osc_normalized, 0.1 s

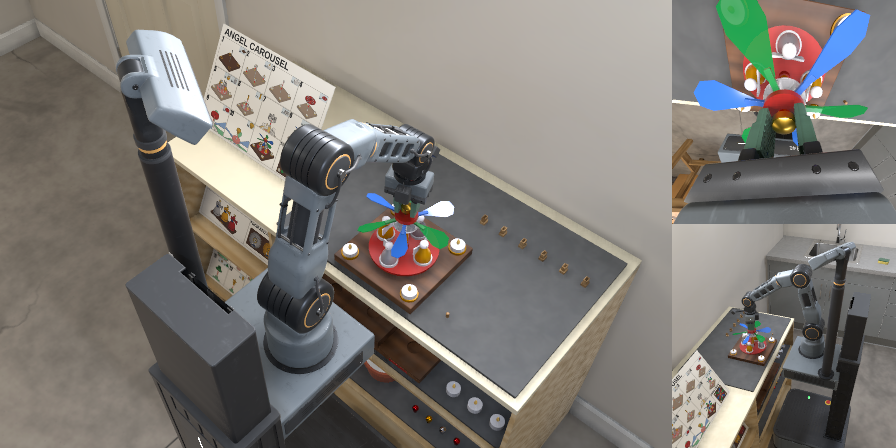R 431 26 197, 0 0 -100, 33 -94 0, 27. Base. Camera -457 -639 1421, 46 46 -76, 69 -72 -2

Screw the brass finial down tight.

[0.000, 0.000, 0.000, 0.005, 0.000, 0.010, 0.22, 0.000, 0.000, 0.000]
